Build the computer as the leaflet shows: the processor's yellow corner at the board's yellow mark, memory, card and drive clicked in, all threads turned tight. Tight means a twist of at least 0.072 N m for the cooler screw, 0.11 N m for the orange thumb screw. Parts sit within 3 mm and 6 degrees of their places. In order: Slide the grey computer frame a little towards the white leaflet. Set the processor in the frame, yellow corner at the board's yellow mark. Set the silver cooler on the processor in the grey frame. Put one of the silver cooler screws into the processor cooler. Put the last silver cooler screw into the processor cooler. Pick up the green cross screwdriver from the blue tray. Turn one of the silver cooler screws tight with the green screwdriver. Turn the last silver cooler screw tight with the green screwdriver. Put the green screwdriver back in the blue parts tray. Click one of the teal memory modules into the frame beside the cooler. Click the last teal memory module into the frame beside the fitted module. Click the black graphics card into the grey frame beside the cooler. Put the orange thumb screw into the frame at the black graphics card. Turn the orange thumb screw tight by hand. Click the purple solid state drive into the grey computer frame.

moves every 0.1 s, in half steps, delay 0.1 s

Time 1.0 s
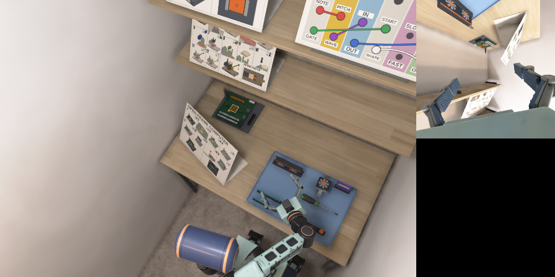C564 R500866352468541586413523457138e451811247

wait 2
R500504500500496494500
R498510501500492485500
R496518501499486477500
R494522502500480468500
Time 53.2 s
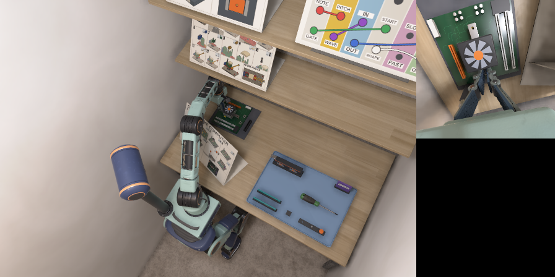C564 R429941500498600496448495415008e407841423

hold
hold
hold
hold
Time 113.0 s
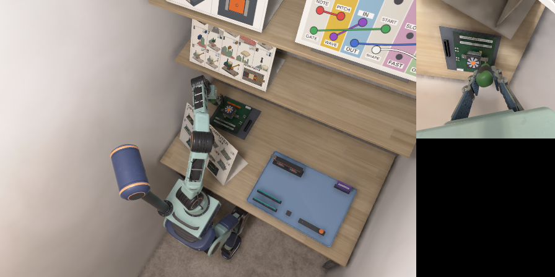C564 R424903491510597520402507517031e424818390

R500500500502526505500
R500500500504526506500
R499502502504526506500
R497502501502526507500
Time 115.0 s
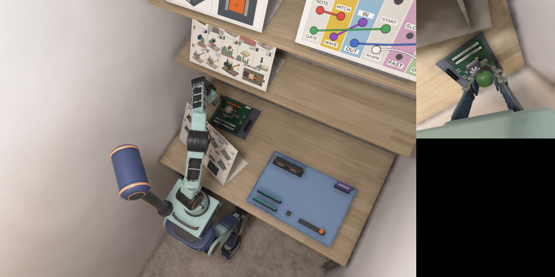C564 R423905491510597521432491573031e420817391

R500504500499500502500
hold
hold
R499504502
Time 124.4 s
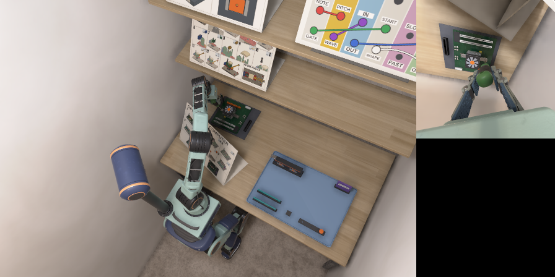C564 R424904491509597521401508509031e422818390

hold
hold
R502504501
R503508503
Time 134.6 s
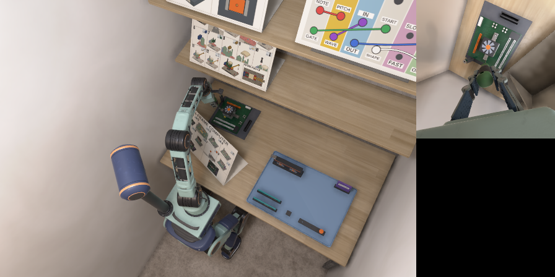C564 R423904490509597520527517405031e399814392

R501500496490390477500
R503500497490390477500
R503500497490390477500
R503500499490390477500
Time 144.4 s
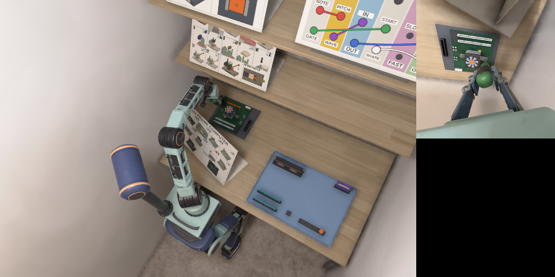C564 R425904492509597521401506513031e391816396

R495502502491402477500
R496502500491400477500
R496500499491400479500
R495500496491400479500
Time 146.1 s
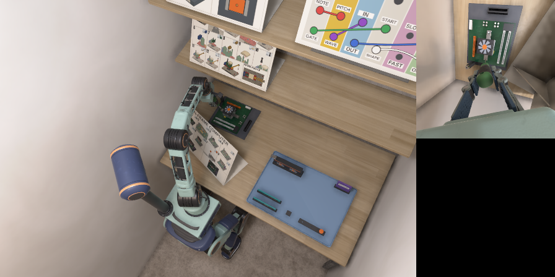C564 R423904491509597520487521403031e397815393

R500500500
hold
R500500500
R501504503
R501508503
R501510503
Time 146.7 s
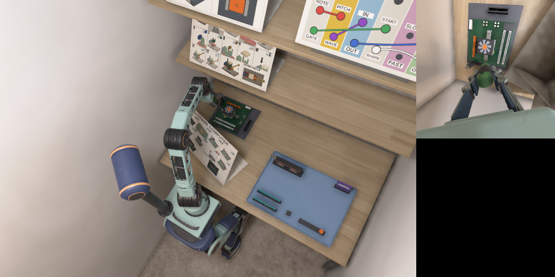C564 R423905492509597520487522403031e397815394

R499508502
hold
hold
R499506502
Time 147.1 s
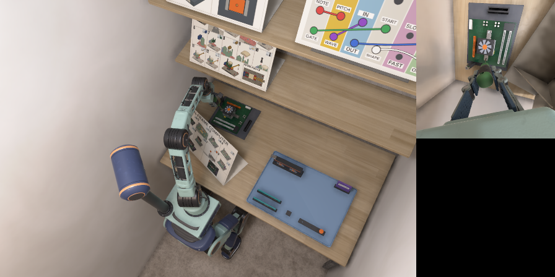C564 R423906492509598520487521403031e397815395

hold
hold
R499504502
R497502501
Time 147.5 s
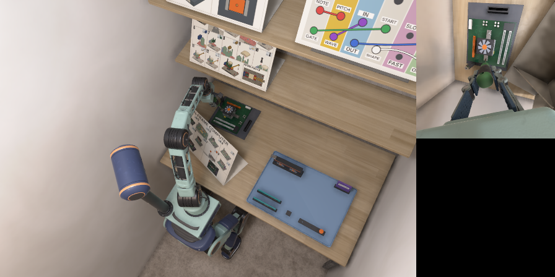C564 R423906492509598520487521403031e397815395

R498502499
R501502498
R503502499
R504502501
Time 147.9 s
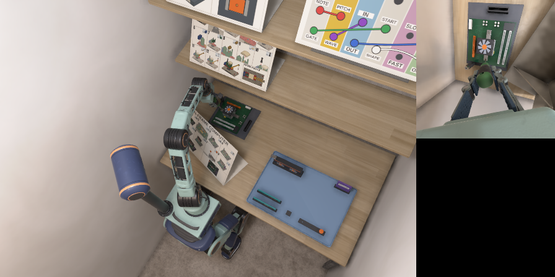C564 R423906492509597521487522403031e397815394

R503502503
R502502505
R500502504
R499502504
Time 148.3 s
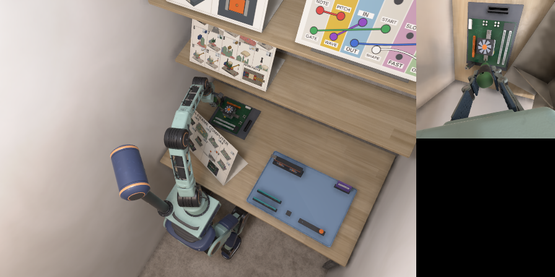C564 R423906492509598520487521403031e397815395

hold
R500504500
hold
hold
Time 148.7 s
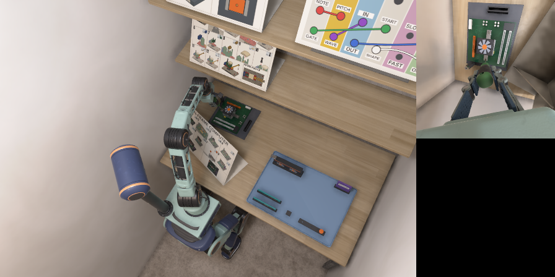C564 R423906492509598520487521403031e397815395

hold
R501506503
R501508503
hold
R501510503
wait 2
R502508505503532508500
R502508505508564514500
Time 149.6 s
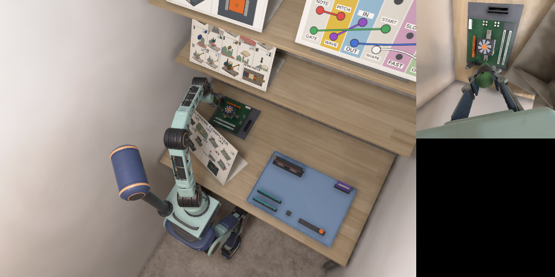C564 R423906492509598520487521403031e397815395

R502508505507576515500
R503508503507572515500
R501508503505546510500
hold
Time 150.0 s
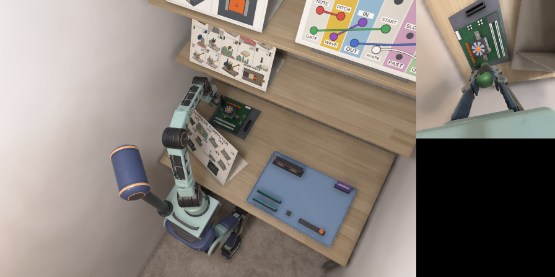C564 R424906492509597520439522424031e395816396

hold
hold
R504508501503534508500
R506508502505566515500
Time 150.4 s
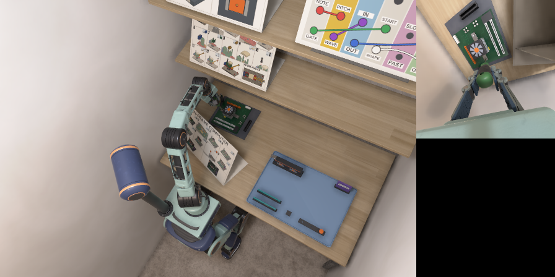C564 R423906493510597521434522428031e394816396

R506508502506576517500
R504508501507572515500
R502508501503546510500
R501508503
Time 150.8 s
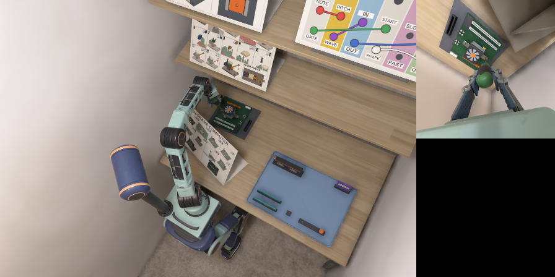C564 R425906493509597521405515471031e392816396

R501508503499504502500
hold
hold
R500508500500496500500
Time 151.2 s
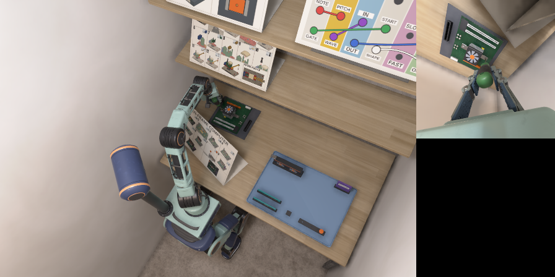C564 R425906493509597521403514478031e392816397

R500508500498492499500
hold
hold
R499508502500500500500
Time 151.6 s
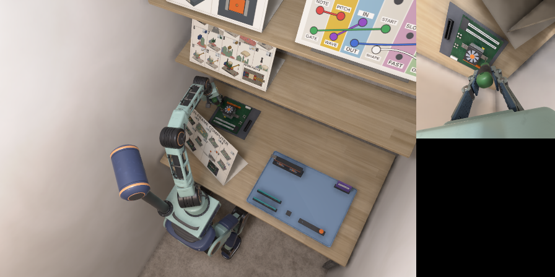C564 R425906493509597521404514475031e392816397

hold
hold
hold
R504508501503542510500
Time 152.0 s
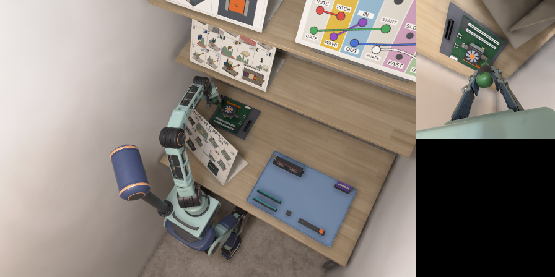C564 R425906493509597521404515475031e392816397

R506508500506580517500
R506508502506560513500
R502508501502524505500
R502508501
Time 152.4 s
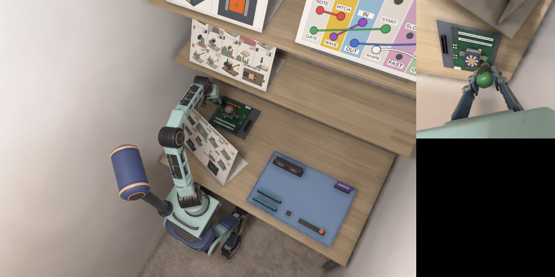C564 R425906493509597520401507511031e391817397

hold
R502508501
hold
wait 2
R502508501500494500500
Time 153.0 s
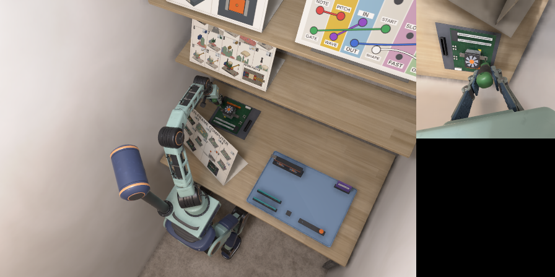C564 R425906493509597520401507513031e390817398

R500508500499488497500
R500508500499490497500
hold
hold
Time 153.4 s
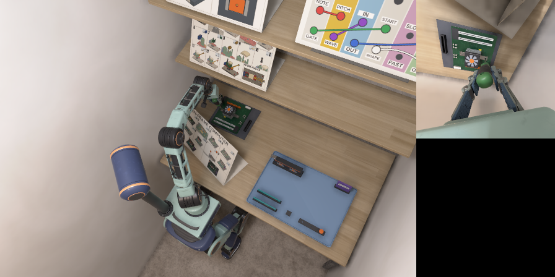C564 R425906493509597521401508507031e391817397

R501508503
Re490504509
Re474508512
Re465512514
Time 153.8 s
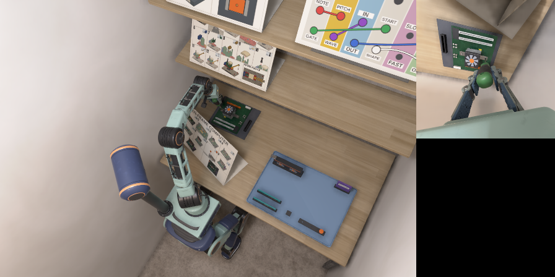C564 R425906493509597521401508507031e390817398

R499508502500500500500e459514517
Re459516519
Re456520520
Re458522520
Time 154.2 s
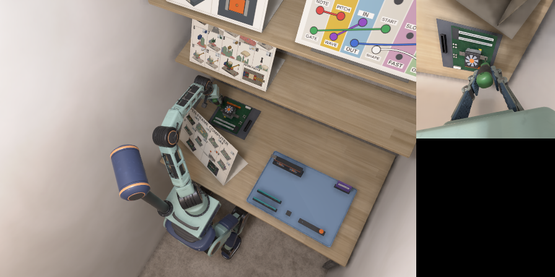C564 R426906493509597521401507507031e382819400

R497510501e455526522
Re455528523
R497510503e456532526
Re456538530
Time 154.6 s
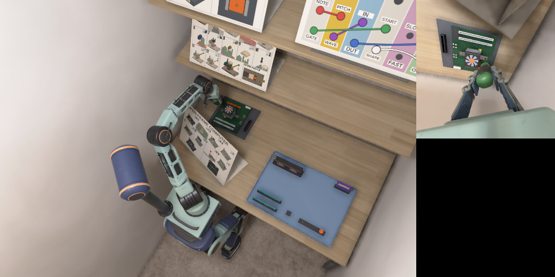C564 R426906492509597521401508507031e373824404

Re456542530
Re456546530
R496500500e466536521
R494482498e483514506
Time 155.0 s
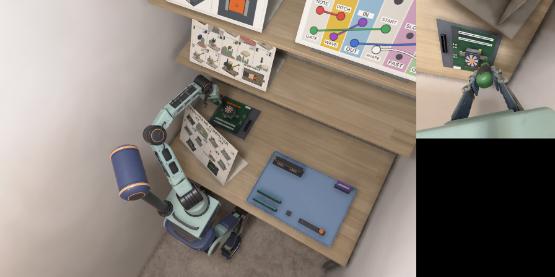C564 R426906492509597521401508507031e364832410

R496454488
R505428474504504501500
R517424451506510502500
R527432418507514503500
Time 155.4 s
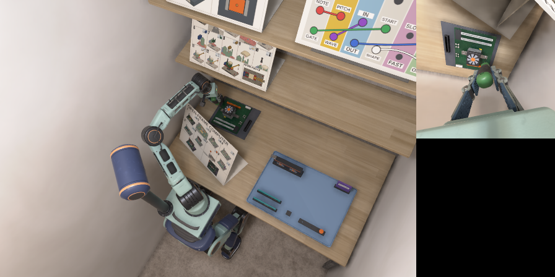C564 R425897490510597522401508508031e362831407

R531448396507516503500e484454423
R528464382506518502500
R528480380501520503500
R536488377497522501500
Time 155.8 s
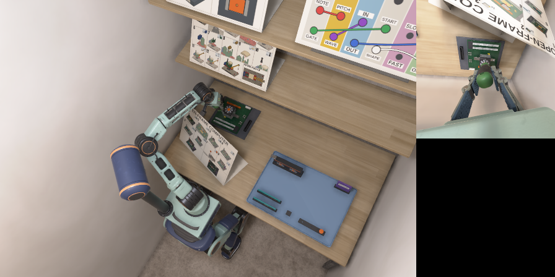C564 R432884469511596527402505521031e359820390

R561496397496522500500
R589502429497522501500
R614508471498524499500
R625510504499522497500
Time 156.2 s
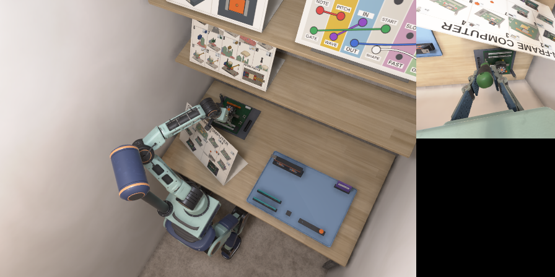C564 R444883447514596525407504536031e360817384

R625514526499520497500
R627520527501518498500
R610536514501514498500
R582554497501508496500
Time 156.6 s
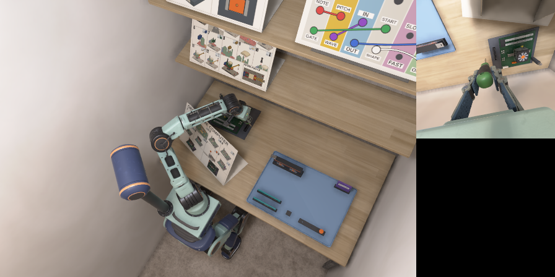C564 R472887450517596521414504550031e380818398

R548560491503504497500
R522552493
R505536498
R499516502
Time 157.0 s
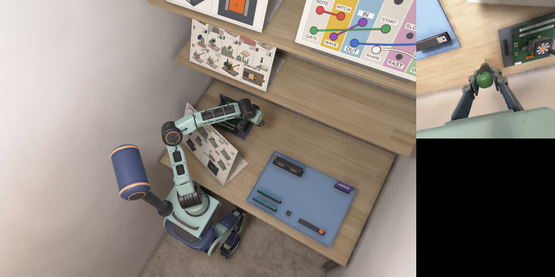C564 R484898448518596521416504554031e389821404

hold
hold
hold
B498503500
B492509500
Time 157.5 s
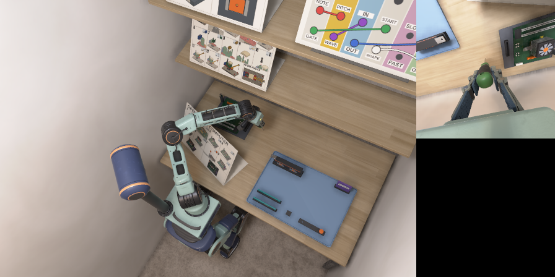C564 R484900449518596521416504554031e389822405

B484517500
B478523499
B477526499
B479524500
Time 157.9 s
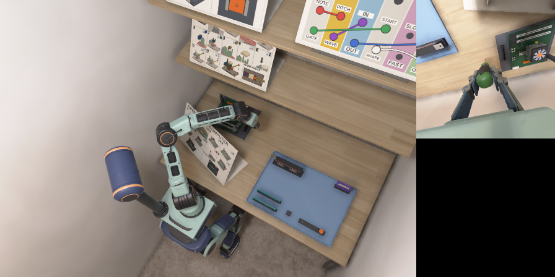C564 R476900447518596521416504554031e381822403

B485517500
B492508500
hold
hold
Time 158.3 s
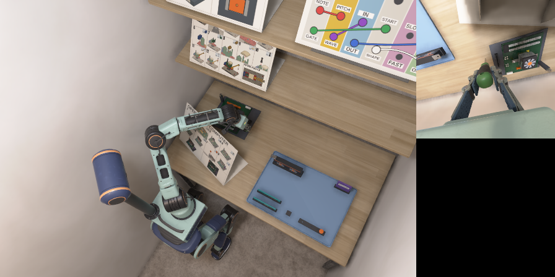C564 R465900445519596521416505554031e370822401

R500500500
hold
hold
hold
Re509486482
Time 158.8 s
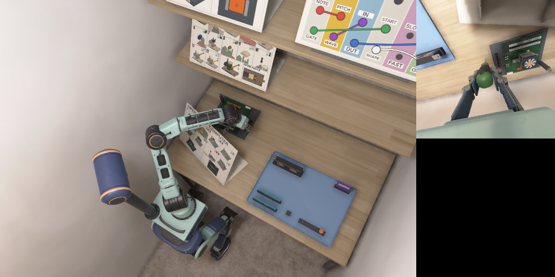C564 R466900445518596521416505554031e370822401

Re522472459
Re528466449
R501498498e527470450
Re528474453
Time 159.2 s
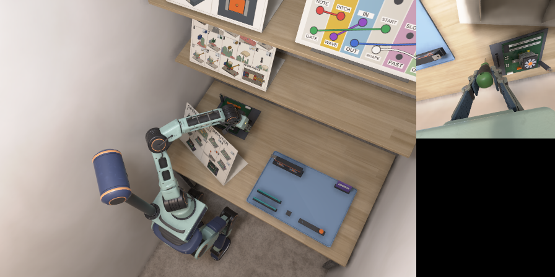C564 R466901445518596521416505554031e374817394

Re530478456
Re528482459
Re526486465
Re525488467
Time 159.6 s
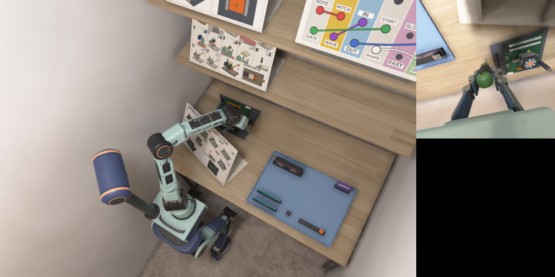C564 R466901445518596521416504554031e380812385

Re518492475
hold
hold
hold
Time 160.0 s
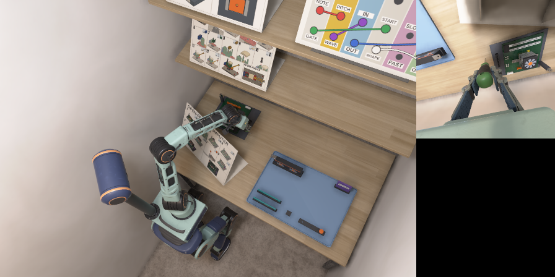C564 R466901445518596521416504554031e384810380

hold
R496490505497490497500
R494480511494476493500
R489482517491452490500
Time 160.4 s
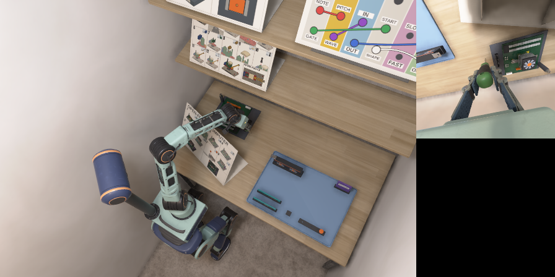C564 R465899446519596521413506549031e384810379

R487490523488432487500
R489496524485420484500
R488498521484414481500
R488498521484410481500
